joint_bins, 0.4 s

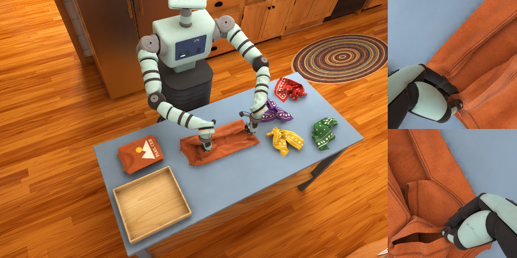R joints 69 29 -54 59 100 -108 61, 549 -137 893, -59 -12 -80, 78 16 -60, 0, tips 15 39 102, 16 47 105, 3 41 102. L joints 72 33 -65 60 106 -100 70, 550 143 890, -60 0 -80, -80 1 60, 0, tips 14 -38 101, 18 -48 105, 3 -45 103. Torso joints 284. Base. Camera 1168 -522 2098, -50 27 -82, 43 90 3

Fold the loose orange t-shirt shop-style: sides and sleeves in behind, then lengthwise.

130 123 129 116 128 129 120 0 128 128 128 128 128 128 128 128 128 130 122 128 115 130 126 124 0 128 128 128 128 128 128 128 128 128 128 128 128 128
